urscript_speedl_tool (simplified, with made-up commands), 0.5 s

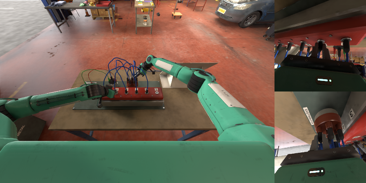R -18 580 616, -65 76 -1, 1 0 -100, 14. L -168 556 419, 32 76 57, -87 0 49, 14. Base. Head 0 53. Camera 709, 0 80 60, 100 0 0

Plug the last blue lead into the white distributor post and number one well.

right: speedl(in_tool([0.000, 0.003, -0.004, 0.00, 0.00, 0.00]), a=5)
right: rq_move(187)
left: speedl(in_tool([0.000, 0.000, -0.003, 0.00, 0.00, 0.00]), a=5)
left: rq_move(187)
set_base([0.000, 0.000, 0.000])
set_head([0.00, 0.00])
